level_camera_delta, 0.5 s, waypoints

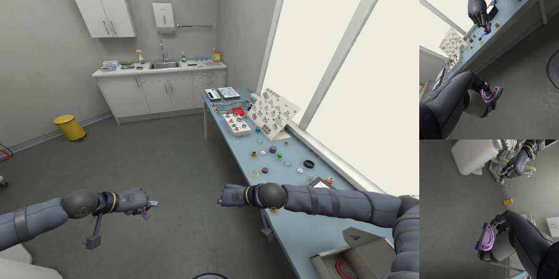R 83 572 274, 3 92 40, -100 0 6, 42, tips 15 8 124, 15 85 126, 6 45 62, -10 43 56, -22 42 50. L -263 573 239, -7 99 15, -89 0 -45, 5, tips 15 -32 123, 16 -60 125, 7 -45 63, -10 -43 56, -22 -41 51. Base. Camera 721, 0 65 76, 100 0 0

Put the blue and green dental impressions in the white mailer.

R500500499500500500485t501511500i501489500m500499501r500499500l500500500 L502499499500500500495t501490497i501509497m500501501r500500500l500500500 B500500423
